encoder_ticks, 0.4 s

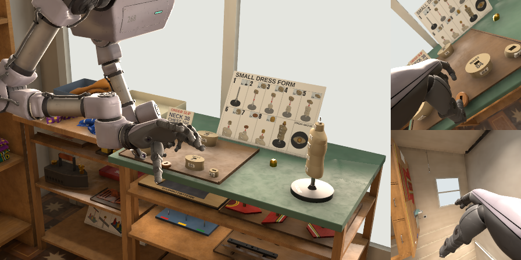R joints -40 14 138 97 17 -132, 381 -298 401, 80 -52 -32, 58 49 65, 96, tips 15 -12 123, 26 105 124, 5 106 125, -16 106 122, -40 102 103. L joints -58 -3 83 -66 -43 142, -63 332 61, 0 0 -100, -3 -100 0, 31, tips 16 -15 109, 24 -78 110, 5 -44 74, -11 -40 66, -27 -38 59. Torso joints 711. Base. Camera 937 -1163 896, -47 80 -38, 86 52 2
1592,2210,3620,3151,2245,543,96,15,-12,123,26,105,124,5,106,125,-16,106,122,-40,102,103,1390,2010,2989,1301,1555,3666,31,16,-15,109,24,-78,110,5,-44,74,-11,-40,66,-27,-38,59,711,0,0,2048

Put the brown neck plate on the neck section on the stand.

1592,2210,3620,3150,2245,544,96,15,-12,123,26,105,124,5,106,125,-16,106,122,-40,102,103,1425,2015,2893,1257,1570,3757,31,15,-15,109,23,-78,110,5,-44,74,-11,-40,66,-27,-38,59,711,0,0,2048
